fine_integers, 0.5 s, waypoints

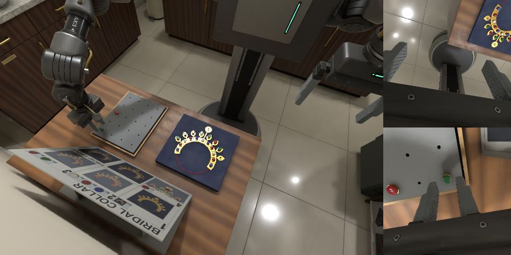R 601 -467 59, 0 0 -100, 100 -7 0, 26. L 500 180 383, 0 0 -100, 0 -100 0, 110. Base. Camera 826 -6 679, -49 -17 -85, -37 93 3
60083,-46689,5864,-23007,-21383,48,2629,49992,18000,38263,-31413,1,22,11000,0,0,0

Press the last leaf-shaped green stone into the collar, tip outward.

59950,-46694,3493,-23014,-21376,56,2629,49999,18021,38242,-31414,3,24,11000,1,1,1
